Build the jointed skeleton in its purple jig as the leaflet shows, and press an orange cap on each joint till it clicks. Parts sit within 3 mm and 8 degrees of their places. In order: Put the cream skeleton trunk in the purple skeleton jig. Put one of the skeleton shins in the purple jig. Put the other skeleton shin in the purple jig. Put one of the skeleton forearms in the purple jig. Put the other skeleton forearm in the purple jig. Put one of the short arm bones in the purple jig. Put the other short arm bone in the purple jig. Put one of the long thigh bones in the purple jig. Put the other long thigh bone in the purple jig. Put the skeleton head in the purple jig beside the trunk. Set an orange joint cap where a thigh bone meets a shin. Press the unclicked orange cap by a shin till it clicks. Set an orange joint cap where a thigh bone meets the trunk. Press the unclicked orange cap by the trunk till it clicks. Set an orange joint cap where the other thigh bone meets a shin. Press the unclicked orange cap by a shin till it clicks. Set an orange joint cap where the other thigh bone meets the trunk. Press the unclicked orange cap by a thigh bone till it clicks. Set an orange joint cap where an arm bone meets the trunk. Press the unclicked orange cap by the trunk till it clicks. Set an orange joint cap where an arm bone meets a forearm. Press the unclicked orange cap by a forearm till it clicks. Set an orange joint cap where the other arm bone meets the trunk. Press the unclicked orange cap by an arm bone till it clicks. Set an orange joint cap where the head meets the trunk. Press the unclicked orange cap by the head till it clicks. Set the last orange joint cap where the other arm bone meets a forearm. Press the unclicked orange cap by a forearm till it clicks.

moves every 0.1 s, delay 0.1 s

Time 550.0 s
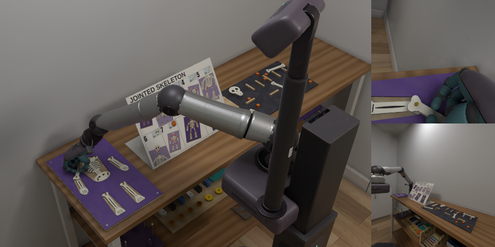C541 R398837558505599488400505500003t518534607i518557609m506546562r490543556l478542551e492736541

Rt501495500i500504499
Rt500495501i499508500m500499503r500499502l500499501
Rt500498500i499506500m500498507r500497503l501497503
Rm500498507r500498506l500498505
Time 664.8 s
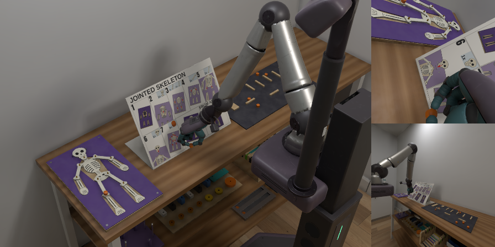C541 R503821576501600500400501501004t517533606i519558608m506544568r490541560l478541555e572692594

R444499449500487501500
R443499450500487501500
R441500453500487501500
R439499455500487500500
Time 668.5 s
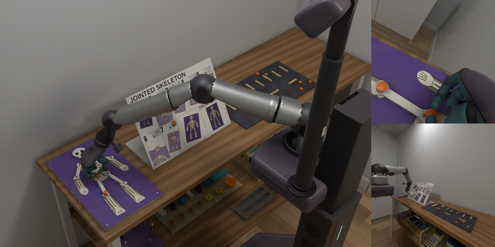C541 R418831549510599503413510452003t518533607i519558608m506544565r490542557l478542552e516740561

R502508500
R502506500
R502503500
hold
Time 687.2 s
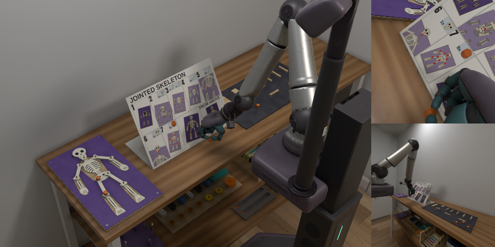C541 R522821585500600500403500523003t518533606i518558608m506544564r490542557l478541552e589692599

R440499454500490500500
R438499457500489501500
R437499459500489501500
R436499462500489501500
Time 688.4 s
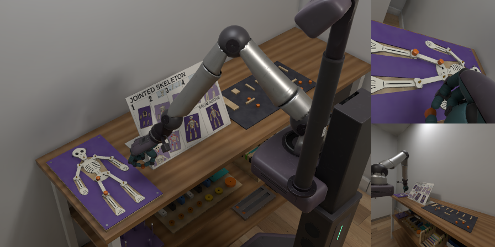C541 R458822551501600500401501490003t518533606i518558608m506544564r490542557l478541552e538698567

R453514482500496501500t499503498m500501500
R469518488
R483519493
R494514497
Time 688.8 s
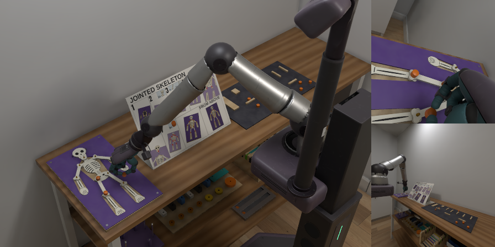C541 R443826545500600500401500485004t517533606i518558608m506545564r490542557l478541552e528707556

hold
hold
hold
hold
hold
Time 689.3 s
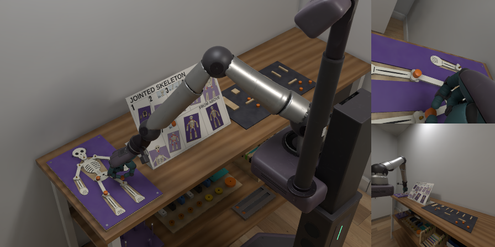C541 R442829544500600500401500485004t517533606i518558608m506545564r490542557l478541552e526710557

hold
R503500500
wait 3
R501500500500499499500
R501500500499499498500
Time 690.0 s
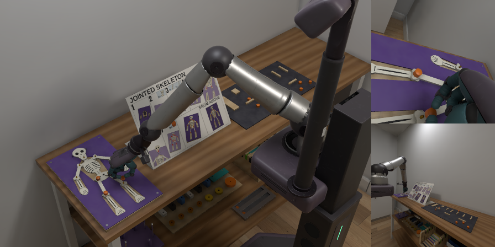C541 R443829545500600500401500485004t517533606i518558608m506545564r490542557l478541552e526710557

R501502500497499496500
R501503500496500494500e494505488
R501504501495500492500
R500504500495500493500
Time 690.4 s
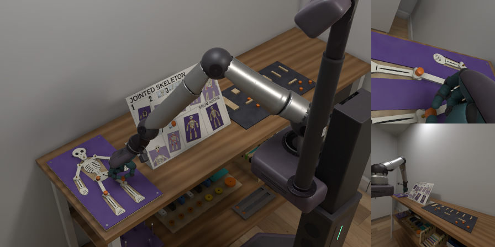C541 R443830545505600497401504484004t517533606i518558608m506545564r490542557l478541552e525711556

R500505500496499494500
R501508501
R501508501
R502507500
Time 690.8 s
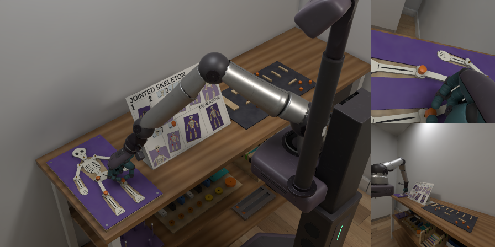C541 R443833544511599493402510483004t517533606i518558608m506545564r490542557l478541552e523714553

hold
hold
R501500500
hold
hold
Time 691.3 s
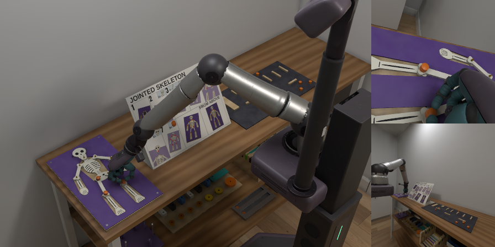C541 R443834544511599493402510483004t517533606i518558608m506545564r490542557l478541552e523715554

hold
Rt500501499i501497499
Rt499500500i500499500
Rt500498500i500502500
Rt500495502i499505500
Rt500495500
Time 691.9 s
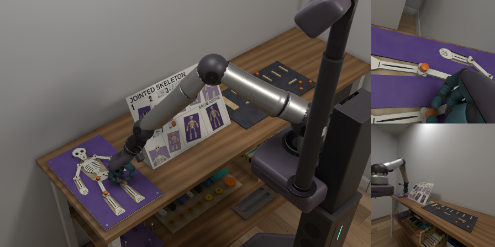C541 R443834544511599493402510483004t517533607i518558608m506545564r490542557l478541552e523715554

Rt500498500i499504500m500499504r500500503l501498502
Rm500500506r500499504l501498503
Rm500500506l501497504
Rm500500506r501497504l500499505
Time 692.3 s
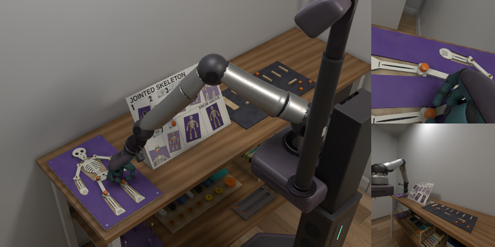C541 R443834544511599493402510483011t517529607i518564608m506544567r490542559l479540554e523715554

Rm500499504r500498504
R502498500m500499503r500499503l500501503
hold
R502497500m500500501r500501501
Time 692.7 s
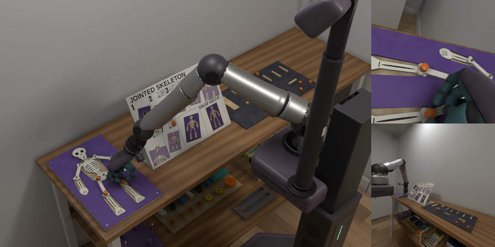C541 R443834544511599493402510483010t517529607i517564608m506544573r490539564l478539559e523715554

R501496500m500500501r500501501
R501495500501500502500r500501501
R502495499503500505500
R502495499504500507500r500500501
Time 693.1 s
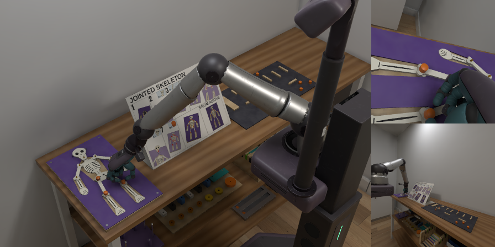C541 R443833544511599493402510483010t517529607i517564608m506543574r490540565l478539559e523714554

R502496499505500508500
R502496500505500507500
R502497500504500506500
hold
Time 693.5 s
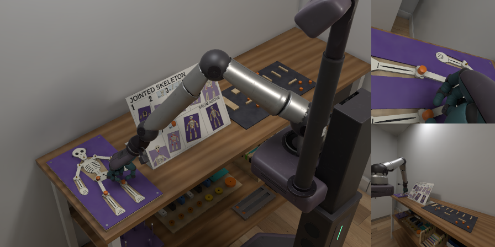C541 R443832544503600498401503483010t517529607i517564608m506543574r490540566l478539559e524713556

hold
hold
hold
Rt501505500i501494500
R501499501500500501500
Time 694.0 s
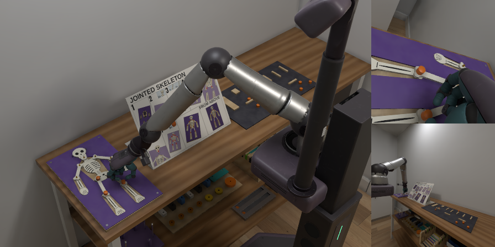C541 R443832545500600500401500483010t517529607i517564608m506543574r490540566l478539559e525712558

R501500501i501494499
Rt500502499i501494499
Ri501495500
R501500499t499502500i500495500
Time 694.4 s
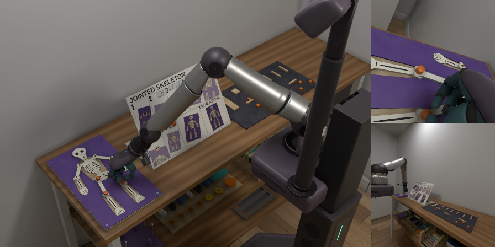C541 R443832545500600500401500483001t518534607i519557608m506543574r490540566l478539559e525712559

R501501500t500503500i500496500
R501501500t500504500
R501501500t500504500
R502501500t500504500
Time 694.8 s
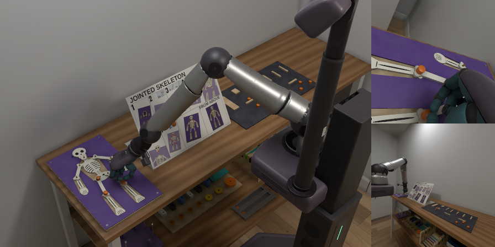C541 R443833545499600500401499483000t518537606i519552608m506543574r490540566l478539559e525713559

R502503500t500504500
R502506500t500501499i500498499
R502510500t501503498i501495498m500500497r500500497l500500497
R502512500t501502498i501496498
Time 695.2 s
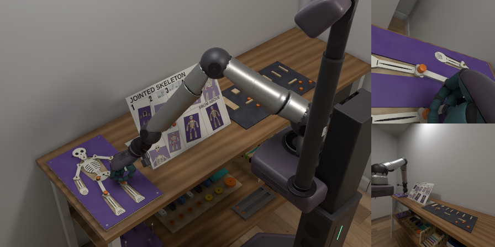C541 R443834545499600500401499483000t517540607i519552608m506543574r490540566l478539559e525714560

R503516500t501509495i502491495m500500497r500500497
R504518500t502516490i503485490m500500497r500500497l501501498
R505520499t503520488i504482488m500500497r500500497l501501498
Rm500500497r500500497l501501498
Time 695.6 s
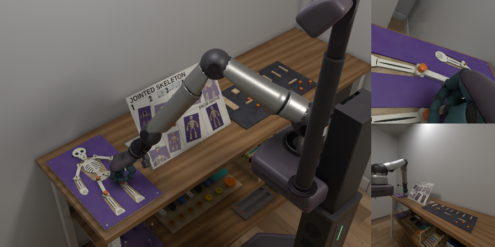C541 R442835545498600500401498483000t518540604i520550605m506543570r490540562l478540556e524715561

R505516499m500500497r500500497l500501498
R504513499m500500497l500500498
R504507499m500500497r500501498l500500498
R504501500m500500497r500501498l500501498
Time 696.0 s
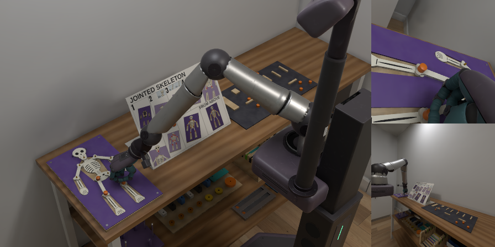C541 R442835545498600500401498484000t518540604i520550605m507544566r490540559l479541553e524716561

R503495500m500501498
R503491500r500501499
R503488500t503520487m500501499
R502487500t503521486i504482486r499501499
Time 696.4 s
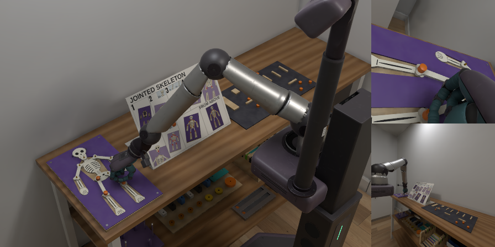C541 R442834545500600500401500483000t517540606i519550607m507544563r490541557l478542551e525714560

Rt503520486i504483486r499501499
R501495499t503518488i504485488r500502499
Rm500500501r500501500
hold
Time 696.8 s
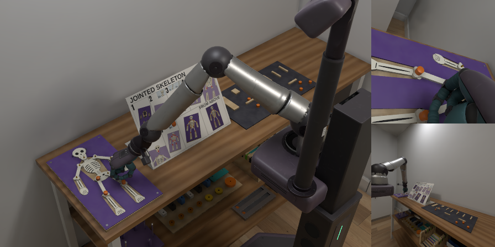C541 R443831545499600500401499483000t517541606i519550608m507545563r490542556l478542551e526712559

Rt503518487
Rt503517489i503486489m500500499r500501499l500500499
Rt502512491i503490492m500501497r500501498l500501498
Rt502508494i502493495r500501498
Rt501504496i501497497m500501497r500501498l500501498
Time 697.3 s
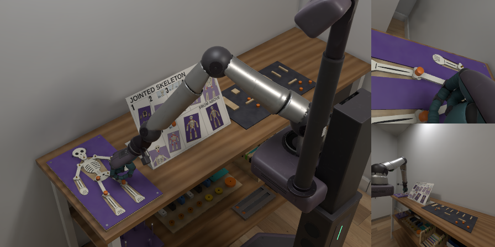C541 R443831545499600500401499483000t517541606i519550607m507545562r490544555l478543550e526712559

Rt500500499i500501500m500501499l500500499
R502494500t500499499i500502500m500500501r499500500l500500501
R502485500t500493501i499508501m500498506r500499501l502497502
R508475503501501500500t500488501i499514501m500497510r500499507l501498506
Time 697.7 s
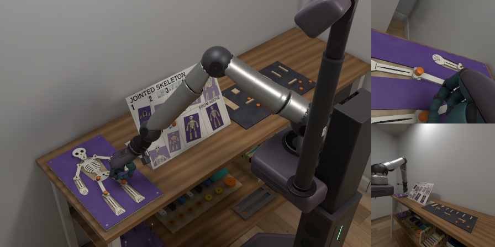C541 R443830545499600500401499483000t517539605i519552607m507546561r490544554l478543549e526711559

R518469509501502500500t500488501i498515501m499498511r500497508l501497509
R533470517500505500500i499509500m499500509r500498506
R548477526500508500500t500497500r500499502
R560486531500511500500r500500502l500500502
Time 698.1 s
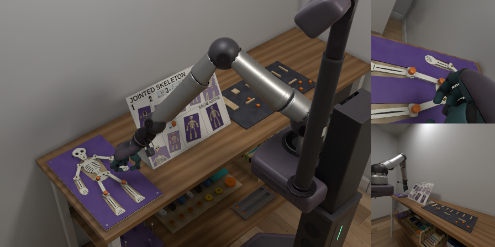C541 R449821548499600500401499486014t517527606i518567608m506543573r490541562l478539558e531703558

R566493534500514500500i500499500r500500502
R568497534500516500500t500501500r500500502e540482541
R568499535500516500500r500500502
R569499535500517499500i500499500
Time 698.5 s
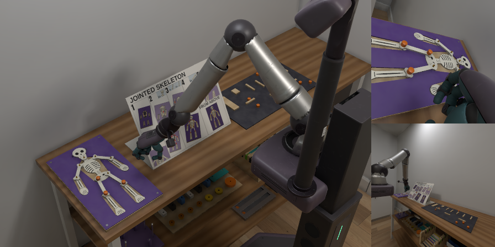C541 R469819559499600501400499502014t517527606i518567608m506544575r490541564l478539559e543695570

R568499536500517499500t500501500
R568499536500517500500
R567499537500517500500
R567500538500517500500
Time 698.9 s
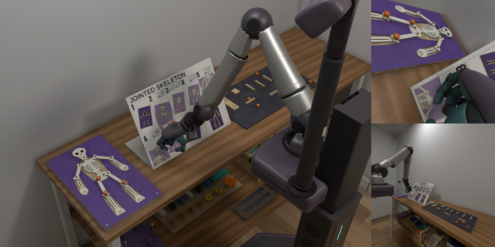C541 R491819571499600501402499521013t517528606i518567608m506544575r490541565l478539559e557691582

R566500539500517500500e546493523
R566500540500517500500e548494522
R565499541500517500500e550495519
R565499542500517500500
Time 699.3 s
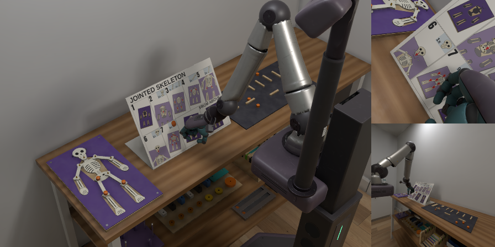C541 R512819584499600501408499539013t517528606i518566608m506544575r490541565l478539559e571689590

R564499542500517500500
R564500542500517499500
R563500543500517499500
R563500544500517500500
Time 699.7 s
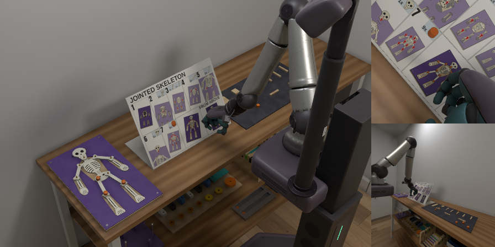C541 R532819598499600501417499556013t517528606i518566608m506544575r490541565l478539559e588687594

R563500545500518500500e554499500
R563500545500518500500
R562500545500517500500
R561500545500517500500
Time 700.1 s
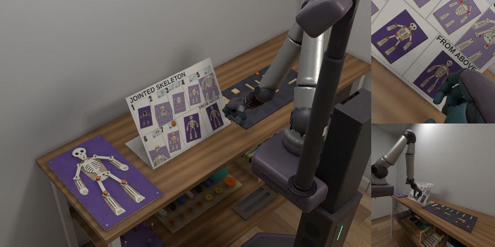C541 R552819612499600501430499571013t517528606i518566608m506544575r490541565l478539559e605687594

R561500546500517500500
R562499546500517500500
R562499546500517499500
R562499545500517499500
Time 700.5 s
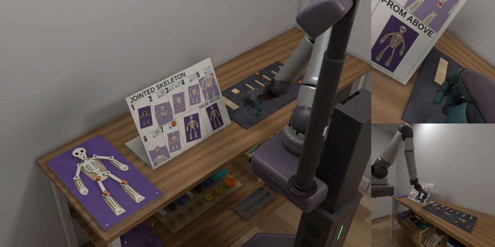C541 R571819627499600500444499583013t517528606i518566608m506544575r490541565l478539559e620687592

R561500545500517499500
R561500545500518500500
R561500546500518500500
R561500546500517500500
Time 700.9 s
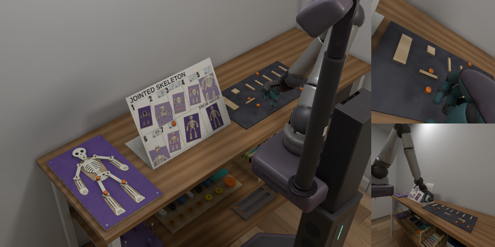C541 R591819642500600500461500592013t517528606i518566608m506544575r490541565l478539559e629689589

R560501546500517500500
R560502547501517500500
R559503548501517499500
R558504549501517499500
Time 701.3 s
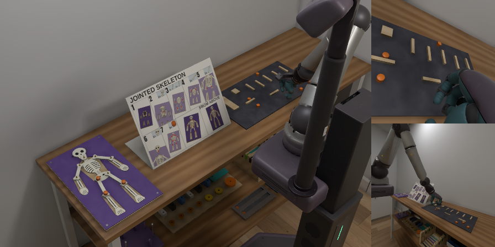C541 R610820658499600500479500598013t517528606i518566608m506544575r490541565l478539559e635692590

R556505549500517499500
R555507550500518500500
R554510551500518500500
R551512553500517500500
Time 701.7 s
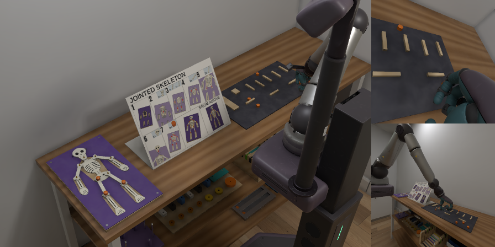C541 R628822674499600500499500600013t517528606i518566608m506544575r490541565l478539559e636697595

R549514553501515499500
R543515551501513499500
R537515546501509499500
R528514538501506499500
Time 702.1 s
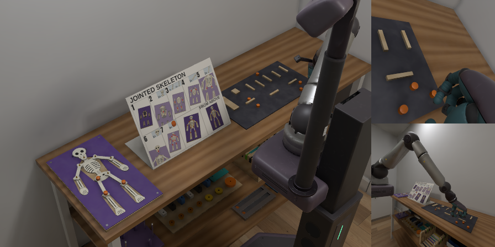C541 R644827691499600500515500599013t517528606i518566608m506544575r490541565l478539559e634708605

R521511529
R513508519
R508504510
hold
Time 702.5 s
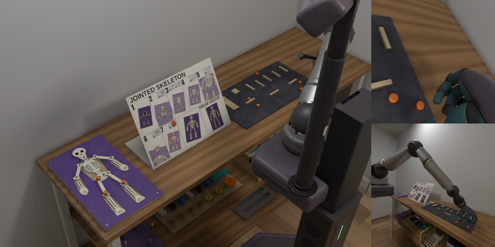C541 R651830701500600500519500598013t517528606i518566608m506544575r490541565l478539559e633717611

hold
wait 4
R499499498
hold
hold
